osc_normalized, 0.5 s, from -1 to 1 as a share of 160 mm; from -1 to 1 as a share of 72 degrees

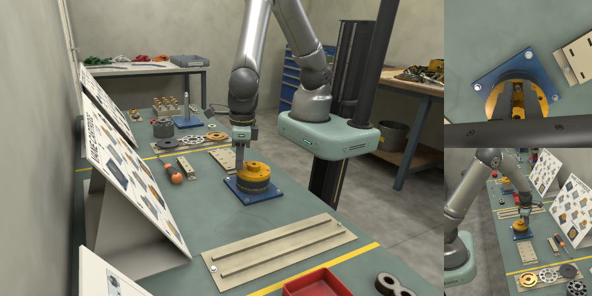R 462 193 79, 0 0 -100, -48 -88 0, 13. Base. Camera 816 794 447, -40 -81 -42, -90 44 2

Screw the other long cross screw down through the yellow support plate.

[0.000, 0.002, 0.000, -0.003, -0.001, 0.713, 0.77, 0.000, 0.000, 0.000]
